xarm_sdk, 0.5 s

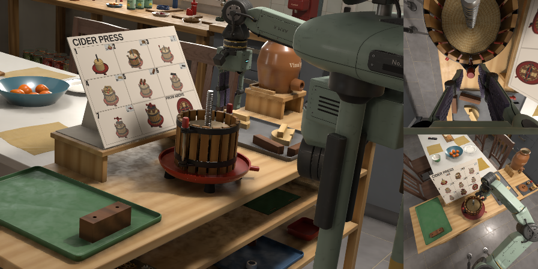R 705 -174 199, -1 0 -100, 98 22 -1, 32. Base. Camera -509 1033 657, 70 -64 -31, -65 -75 8
arm.set_servo_cartesian([705.2, -174.0, 198.5, -179.7, 0.1, 102.6])
arm.set_gripper_position(228)
base.move(0.0, 0.0, 0.0)

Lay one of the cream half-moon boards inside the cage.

arm.set_servo_cartesian([704.7, -173.7, 231.2, -179.4, 0.4, 100.4])
